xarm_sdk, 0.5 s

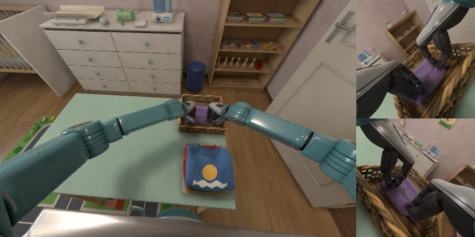R 580 -114 821, 9 17 -98, 95 29 13, 0, tips 15 35 124, 17 51 125, 4 50 124. L 579 -25 821, 9 -18 -98, -95 29 -14, 0, tips 17 -37 125, 23 -51 126, 4 -49 126. Base. Camera 137 7 1373, 61 5 -79, 9 -100 0
right.set_servo_cartesian([580.0, -113.7, 821.4, 172.3, -7.9, 107.9])
right.set_gripper_position(1)
right.move_thumb(14.8, 35.5, 124.3)
right.move_index(17.5, 51.0, 125.4)
right.move_middle(4.3, 50.1, 124.4)
left.set_servo_cartesian([579.3, -24.9, 821.0, -172.1, -8.1, -108.2])
left.set_gripper_position(0)
left.move_thumb(16.7, -36.8, 125.2)
left.move_index(23.2, -51.4, 125.9)
left.move_middle(3.9, -48.5, 126.2)
base.move(0.0, 0.0, 0.0)

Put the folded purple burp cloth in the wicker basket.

right.set_servo_cartesian([578.2, -113.8, 818.8, 173.0, -8.2, 107.9])
right.set_gripper_position(0)
right.move_thumb(16.3, 46.0, 120.3)
right.move_index(20.0, 45.0, 122.3)
right.move_middle(4.3, 53.1, 123.4)
left.set_servo_cartesian([578.2, -24.6, 818.3, -173.0, -8.0, -108.1])
left.move_thumb(16.2, -49.8, 120.2)
left.move_index(20.7, -46.4, 123.4)
left.move_middle(4.4, -48.5, 124.2)
base.move(0.0, 0.1, 0.0)
